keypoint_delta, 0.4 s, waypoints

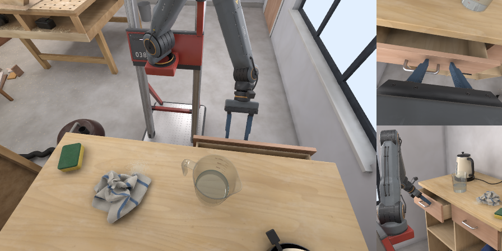R 195 640 382, -9 74 -66, -99 0 14, 69. Camera 1480, -2 81 58, 100 2 0

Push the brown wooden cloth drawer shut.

R490502442499495496499497496
